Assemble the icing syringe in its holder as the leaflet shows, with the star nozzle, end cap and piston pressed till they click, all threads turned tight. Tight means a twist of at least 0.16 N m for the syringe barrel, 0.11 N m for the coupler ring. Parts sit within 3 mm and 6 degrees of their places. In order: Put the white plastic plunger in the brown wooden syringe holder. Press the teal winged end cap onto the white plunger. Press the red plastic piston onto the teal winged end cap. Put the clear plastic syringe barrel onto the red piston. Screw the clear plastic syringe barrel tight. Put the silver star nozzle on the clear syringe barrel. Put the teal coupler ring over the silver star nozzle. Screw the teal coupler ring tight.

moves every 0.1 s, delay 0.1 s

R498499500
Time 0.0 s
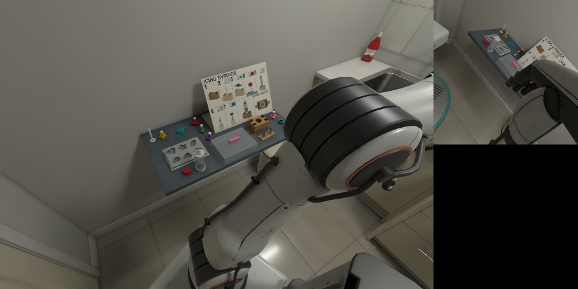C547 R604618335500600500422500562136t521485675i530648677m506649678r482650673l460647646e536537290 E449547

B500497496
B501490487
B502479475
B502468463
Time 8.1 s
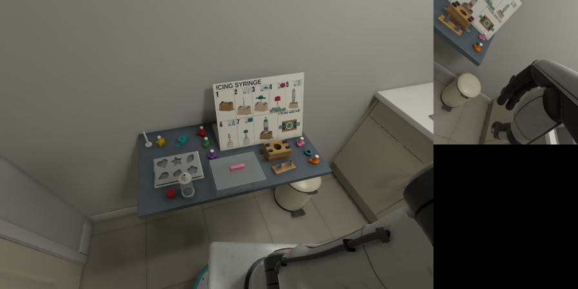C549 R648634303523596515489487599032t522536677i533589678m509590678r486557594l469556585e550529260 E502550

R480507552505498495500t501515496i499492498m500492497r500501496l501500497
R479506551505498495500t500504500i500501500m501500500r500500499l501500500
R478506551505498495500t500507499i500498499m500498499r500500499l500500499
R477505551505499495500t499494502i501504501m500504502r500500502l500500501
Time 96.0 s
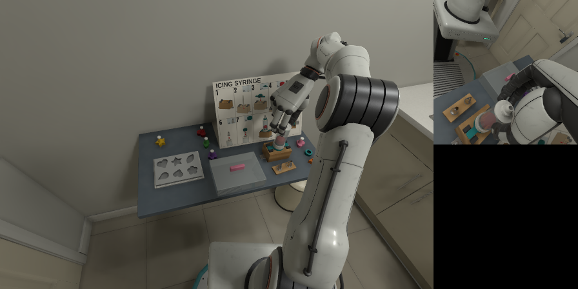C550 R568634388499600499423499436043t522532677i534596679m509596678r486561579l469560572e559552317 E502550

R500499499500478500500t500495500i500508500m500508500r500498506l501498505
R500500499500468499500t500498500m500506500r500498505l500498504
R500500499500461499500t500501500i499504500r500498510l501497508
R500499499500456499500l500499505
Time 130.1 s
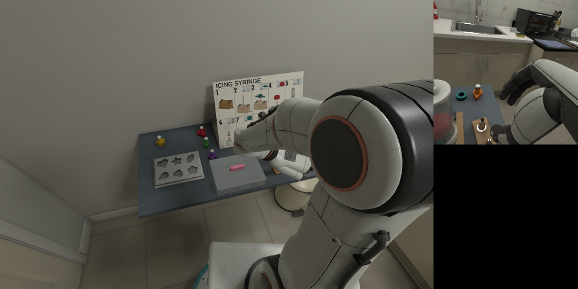C550 R577656363532588534591481464048t521532677i534602678m509601678r486557594l470555585e537531281 E502550

R503513519497500502500t500507499i499496499m500496499r500500499l500500499
R504515516497500502500t500501500i500495500m500497500r500499500l500501500
R505515511498500502500t500504500i500495500m500495500l500500501
R505513506t500502500i500499500m500499500l500500501
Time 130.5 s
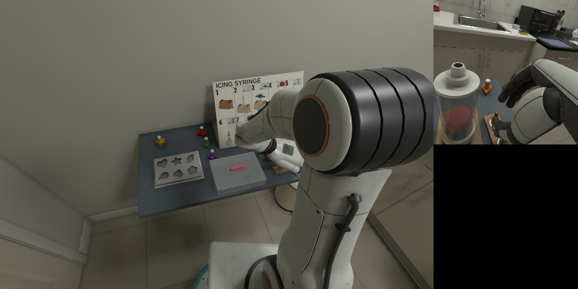C550 R578662370529591529592482464035t522538677i534594678m509595678r486557594l470556584e537534291 E502550

R505512504t501512497i499495498m500495498r500501497l500500497
R504511503t500502500i500498500m500499500r500501500l500500499
R503509503t500506499i500495499m500496499r500501498l501500498
R502505501t499495502i500502501m500502501r500500502l501500502
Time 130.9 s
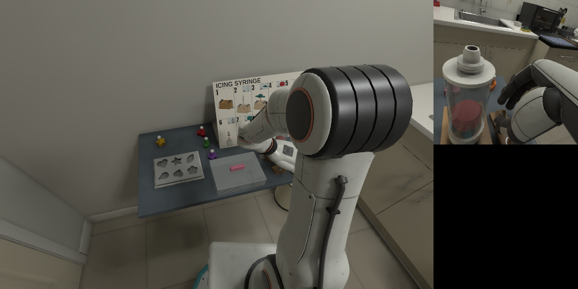C550 R580668372528591529592483464025t522544676i533590678m509591677r486557593l469555583e537536297 E502550

Rt499496501m500501501
Ri500503501
hold
Rt500504500i500497500m500497500
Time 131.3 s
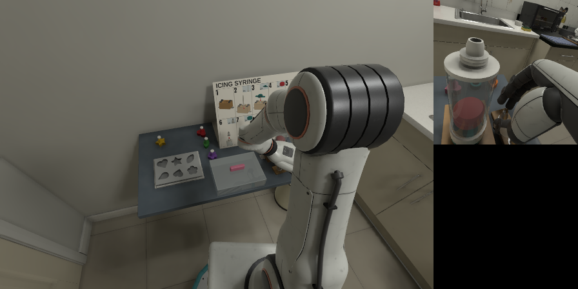C550 R580669372528591530592483464030t521541677i533592678m509592678r486557594l470556585e537537297 E502550

Rt500510500i500491500m500491500
Rt500502499i500498499m500499499
Rt501505499i500497499m500497499r500500497l500500497
Rt500504500i500495500m500495500r500500499l500500499
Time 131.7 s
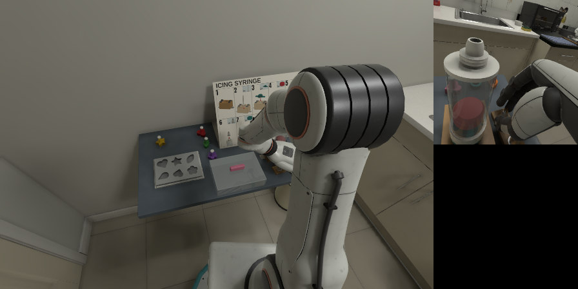C550 R580669372528591530592483464019t521546676i533587678m509588678r486557594l470556585e537537297 E502550

Rt500502501i500497501m500496501l500500501
Rt500503500i500496500m500496500r500500501
Rt500502499i500500499m500499499l501500500
R500499499t500503499i500499499r500500497l500501497
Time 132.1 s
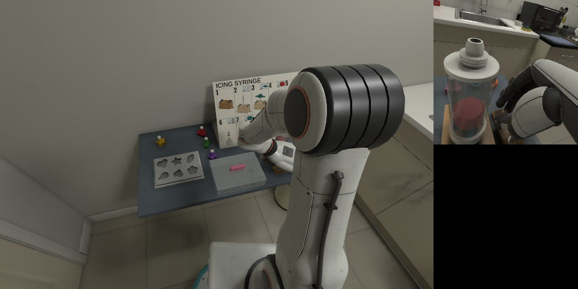C550 R580669372528591530592483464011t522550677i533582678m509583678r486557593l470556585e537537297 E502550

R500494499t500504499i500499500m500498499r500500496l501500496
R500487499i500498500m500497499r500500496l500500496
R500481499500499500500r500500496l500501496
R500477500500497500500r500501496l500501497
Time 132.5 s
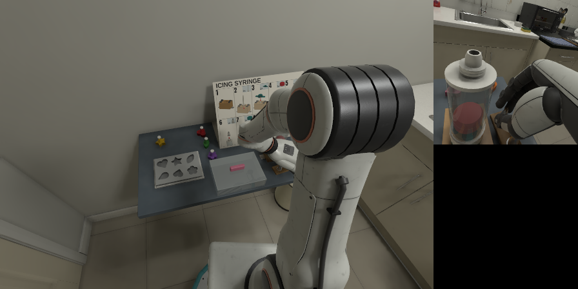C550 R580664372528591530592483465009t522551676i533581677m509583678r486557588l470556579e538535293 E502550

R499467501500494500500l500501498
R497458501500493500500r499501498
R494454501500493500500
R492453502500492500500
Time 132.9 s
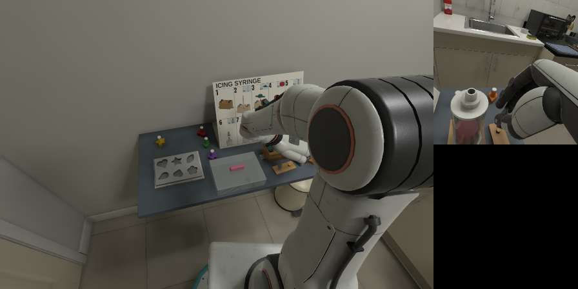C550 R578650373525591532595483473009t522551676i533580677m509583678r486558585l469557578e539531281 E502550

R490452505500492500500
R489454506500492500500
R488456509500492500500
R488459510500493500500
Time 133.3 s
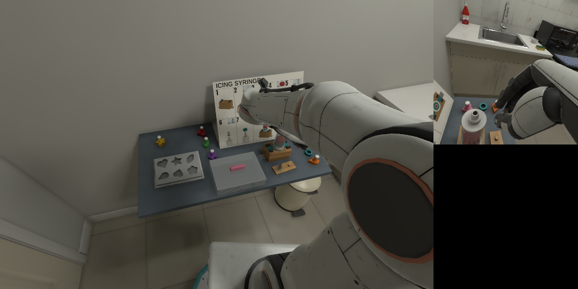C550 R573627376520592535598483486009t522551676i533580677m509583678r486558585l469557577e541528262 E502550

R489470513500494500500
R492483513500495500500
R496493509
hold
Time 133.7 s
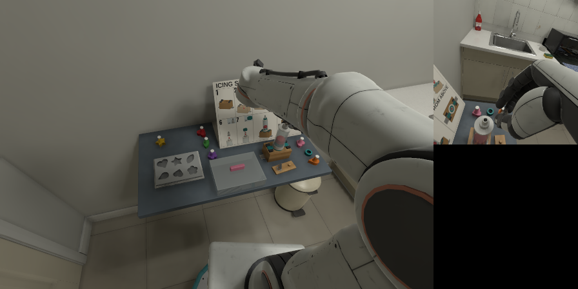C550 R569617381518592536598483493009t522551676i533580677m509583678r486558585l469557577e541528261 E502550

hold
hold
R500502508501500500500
R499504517
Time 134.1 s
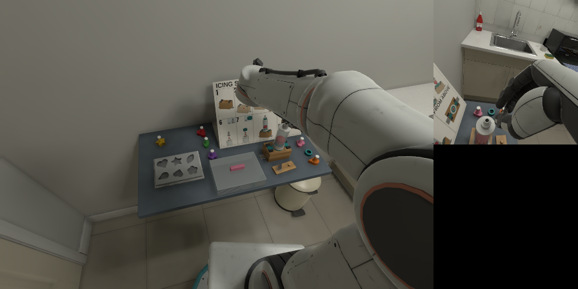C550 R569617382518592536598483493009t522551676i533580677m509583678r486558585l469557577e541528261 E502550

R499506519
R499508515501500500500
R499507508
R500506502
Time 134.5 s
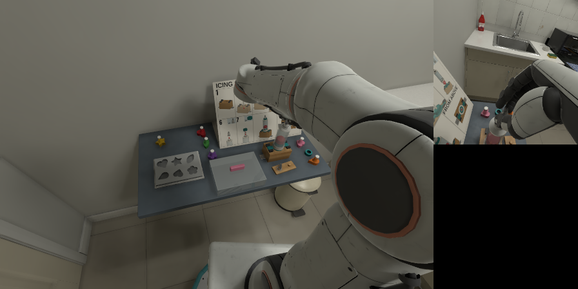C550 R568621389518591537598483493009t522551676i533580677m509583678r486558585l469557577e540529269 E502550

R500505499
R500506499
R500506499
R501506499
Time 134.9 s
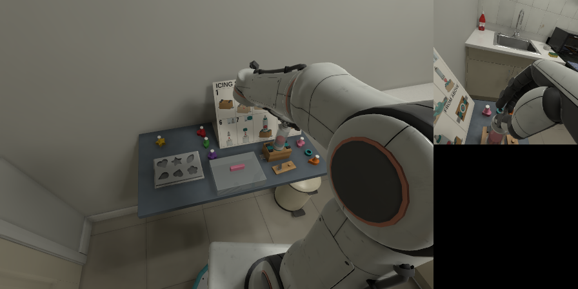C550 R568624389518591537598483493009t522551676i533580677m509583678r486558585l469557577e539529271 E502550

R501505499
R501504500
R500503500
R500501499
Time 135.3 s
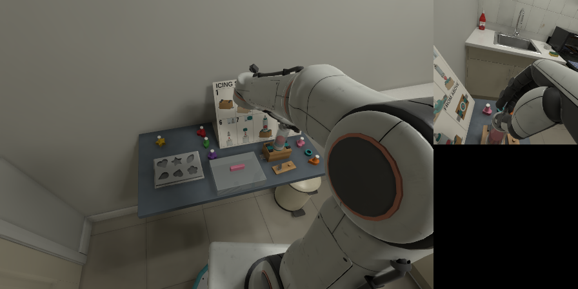C550 R568626389518591537598483493009t522551676i533580677m509583678r486558585l469557577e539529272 E502550

hold
R501501499
Rt499502500
Rt500501500m500499500
Rt500499500i500501500m500501500
Rt500499500i500502500m500502500
Rt500498500i500503500m500502500
Rt500497500i500503500m500502500
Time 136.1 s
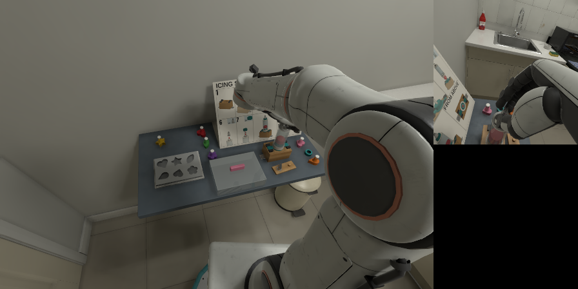C550 R568626389518591537598483493012t522550677i533581677m509585678r486558585l469557577e539529271 E502550

Rt500494500i500506500m500505500r500500501l500500501
Rt499489500i500512501m500510500r500500503l500500502
Rt499485500i500516501m500514500r500499506
Rr500499506l500500502
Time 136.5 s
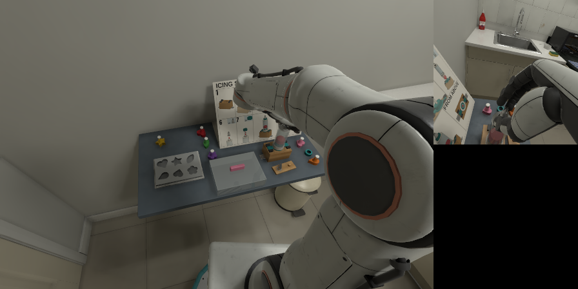C550 R568626389518591537598483493025t522543677i533589678m509591678r486558587l469557578e539529272 E502550

Rr500500503l500500502
Rr500500503l501500502
Rl501500502
hold
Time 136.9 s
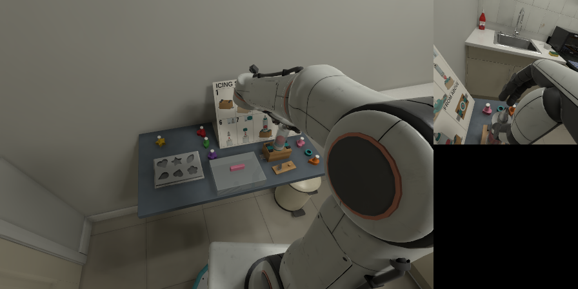C550 R568626389518591537598483493048t521532677i533601678m509601678r486557594l469557583e539529271 E502550

Rl500499502
hold
R500498499l501499501
Rl501499501
R501496500
R501487500
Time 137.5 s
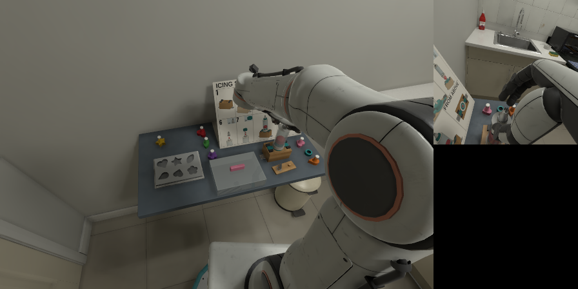C550 R568626389518591537598483493048t521532677i533601678m509601678r486557594l470556584e539529271 E502550

R502477499
R509471497500498499500
R519473496500496498500
R533485494500494497500
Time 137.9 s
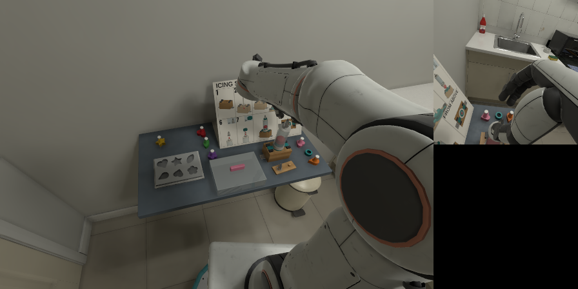C550 R571616389518591537598482495048t521532677i533601678m509601678r486557594l470555584e540529267 E502550

R544500492500494496500
R548513491500494496500
R546521492500494496500
R542529493500493496500
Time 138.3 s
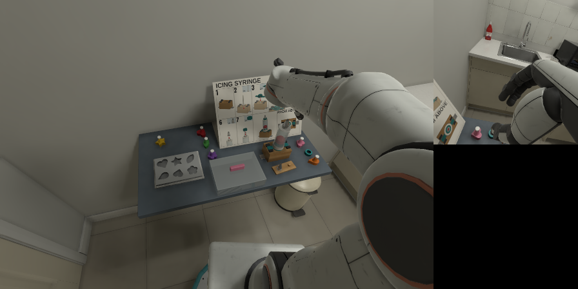C550 R589617386518590539597478505048t521532677i533601678m509601678r486557594l470555584e541528260 E502550

R538535495500494495500
R532541495500494495500
R525543497501494495500
R519548498501494496500
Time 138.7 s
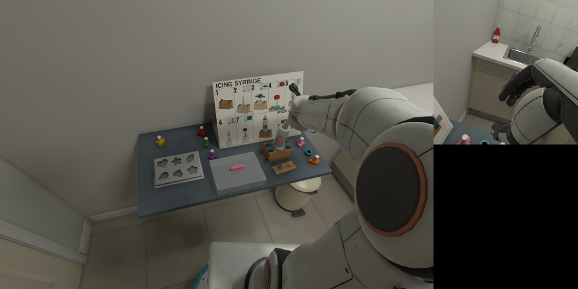C550 R605632385519590540595473516048t521532677i533601678m509601678r486557594l470555584e542529264 E502550

R512548499500494496500
R506543500500495496500
R501532501501496497500
R499518500
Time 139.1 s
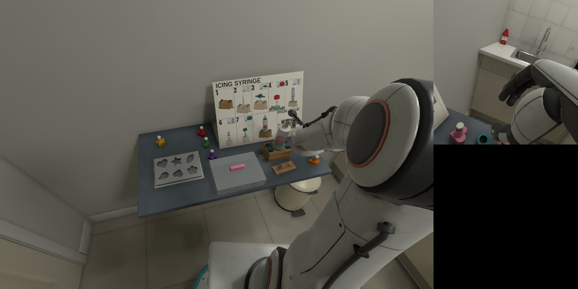C550 R609651385520589542592468524048t521532677i533601678m509601678r486557594l470555584e546530277 E502550

hold
hold
hold
hold
hold
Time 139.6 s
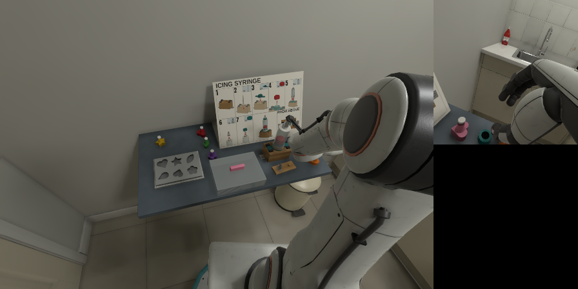C550 R609654385521588542591467524048t521532677i533601678m509601678r486557594l470555584e548531281 E502550

R498502505495500502500
R496505510490500505500
R496511512486500507500
R498516510484500508500
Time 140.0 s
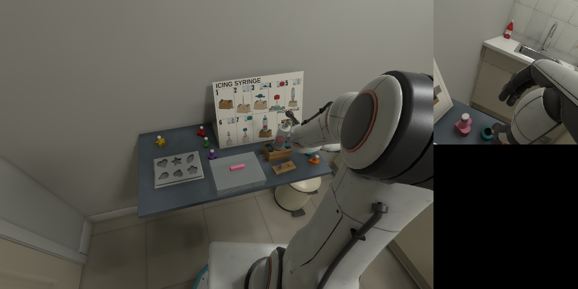C550 R608657388515594531593476528048t521532677i533601678m509601678r486557594l470555584e549532285 E502550

R499519508484500508500
R500520506484500508500
R500519504485500508500
R500518502487499507500
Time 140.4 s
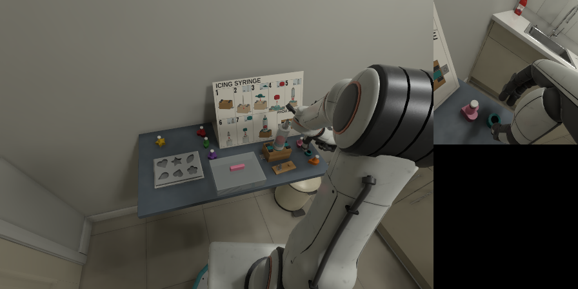C550 R607665390505599510595492531048t521532677i533601678m509601678r486557594l470555584e551535292 E502550

R500518500492499504500
R500518499
R500511499500500500500
hold
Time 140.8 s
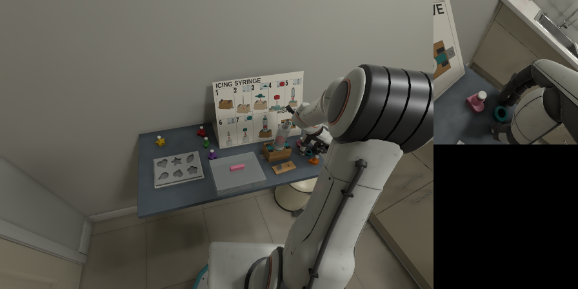C550 R607673390500600500595500532048t521532677i533601678m509601678r486557594l470555584e554540301 E502550

hold
Rt500505500i500495500m500495500
hold
Rt500505500i500494500m500495500
Rt500505500i500494500m500495500
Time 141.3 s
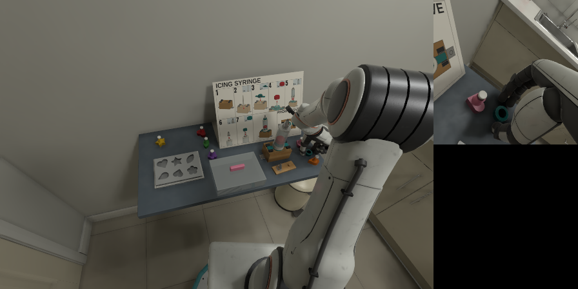C550 R607673390500600500595500532042t521534677i533597678m509597678r486557594l470555584e554540301 E502550

Rt500505500i500494500m500495500
Rt500505500i500494500m500495500
Rt500505500i500494500m500495500
R500501499t500506500i500494500m500495500
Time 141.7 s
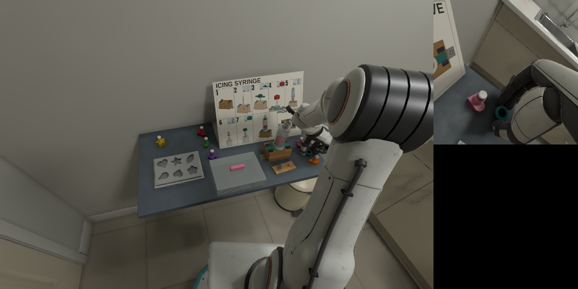C550 R607673390499600500595501532030t521539677i533589678m509591678r486557594l470555584e554540301 E502550

Rt500506500i500494500m500495500
Rt500501499i500499499m500495500
Rt501508498i500496498m500498499
Rt502518495i499492497m499495497r500501496l500501497
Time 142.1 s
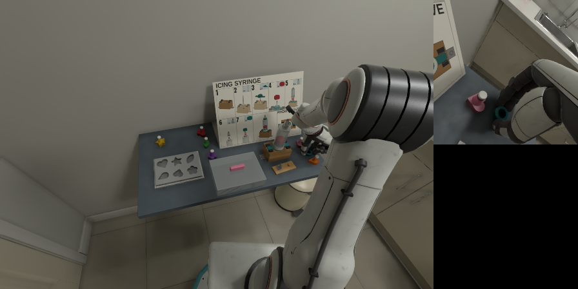C550 R607673390499600500595501532025t521539678i534586679m509586679r486557594l470555584e554540301 E502550

Rt502526493i498488497m499492496r500500496l501501496
Rt502527492i498487496m499490495r500500496
R500495498500498500500t502525493r500500496l501501497
R499486498500495500500r500500496l501501497
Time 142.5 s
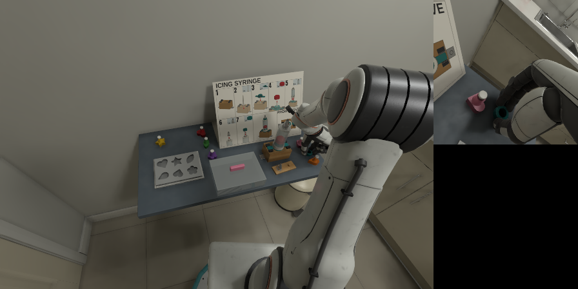C550 R607673390499600500595501532022t521542677i534585678m509586677r486557590l470556581e554540301 E502550

R498476499500490499500i497487496m500490496r500501496l500501497
R495471499500485500500r500501496l500501497
R493471499500482500500
R492471499500481500500r500501496l500501497
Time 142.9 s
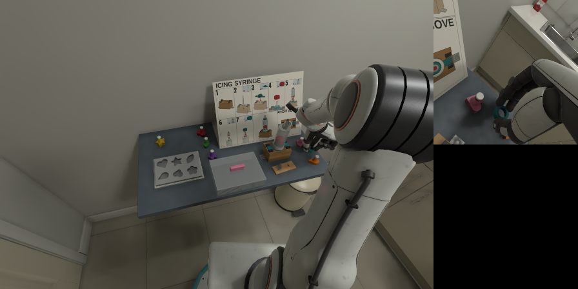C550 R606665390500600500589500545022t521542677i535585678m509586677r486558585l470558577e553536293 E502550

R490473499500482500500
R489473500500482501500r500501497l500501497
R489473500500482501500
R489474499501482501500r499502498
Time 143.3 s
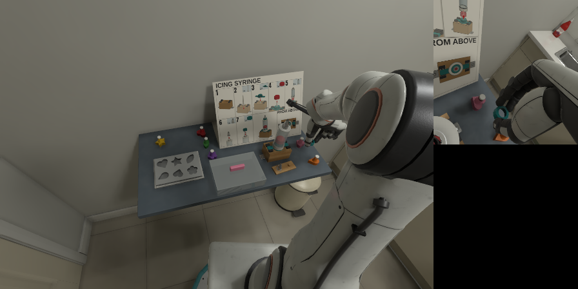C550 R601653390500600499573500568022t521542677i534585679m509586677r486559581l469559573e550532283 E502550

R488476499501483501500
R488477499500483501500
R487477499499483501500
R486476499500483501500
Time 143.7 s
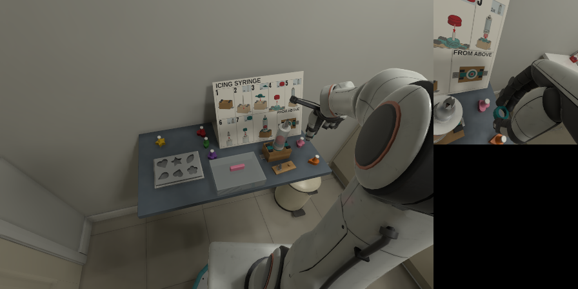C550 R596642390500600500552500585022t521542677i534585679m509586677r486560579l469560572e547530275 E502550

R485475500500482501500
R485475500500481501500
R484475500500481502500
R484476500500482502500
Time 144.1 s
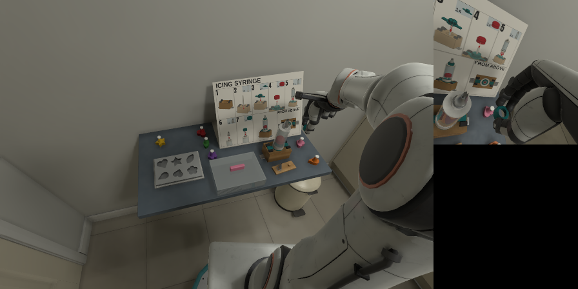C550 R590631390501600500527500596022t521542677i534585679m509586677r486560579l469560572e545529269 E502550

R483475500500482501500
R482476499500481501500
R481478499499481502500
R480479499499482502500
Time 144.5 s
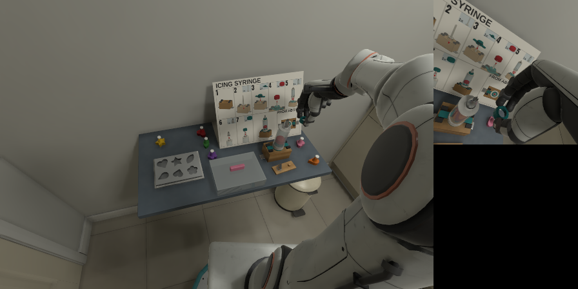C550 R582620390501600500495500600022t521542677i534585679m509586677r486560579l469560572e545529267 E502550

R479483499500483502500
R482490499500486502500
R486496499499489501500
R492500499
